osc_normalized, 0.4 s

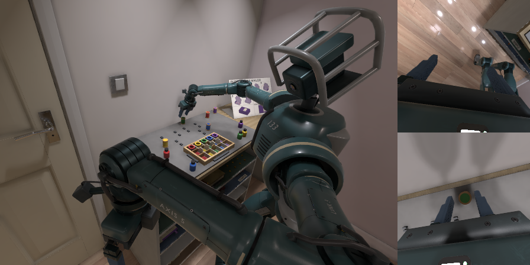R 608 -477 83, 34 -20 -92, -49 -87 0, 46. L 375 450 246, 0 0 -100, 0 -100 0, 110. Base. Camera 221 643 650, 20 -84 -51, -96 -28 8

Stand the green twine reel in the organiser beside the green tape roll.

[0.009, -0.005, -0.002, -0.005, -0.006, 0.006, 0.16, 0.000, 0.000, 0.000, 0.000, 0.000, 0.000, -1.00, 0.000, 0.000, 0.000]
